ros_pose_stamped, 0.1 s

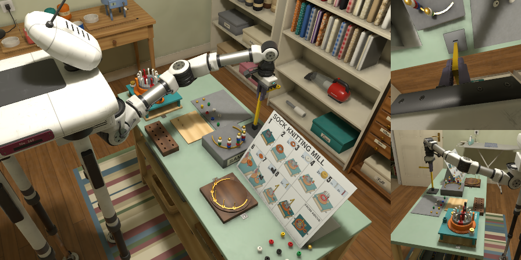R 880 -110 205, -3 0 -100, 0 100 0, 11. Base. Camera 66 -939 1083, 36 62 -69, 86 -50 0
pose: {position: {x: 0.8802, y: -0.1099, z: 0.2052}, orientation: {x: 0.002, y: -1.000, z: 0.000, w: 0.014}}
gripper: {position: 0.0113}
base: {forward: 0.0000, left: 0.0000, turn_left: 0.000}

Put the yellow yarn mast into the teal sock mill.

pose: {position: {x: 0.8698, y: -0.0900, z: 0.2332}, orientation: {x: 0.028, y: -0.999, z: 0.000, w: 0.014}}
gripper: {position: 0.0070}
base: {forward: -0.0002, left: 0.0002, turn_left: 0.000}
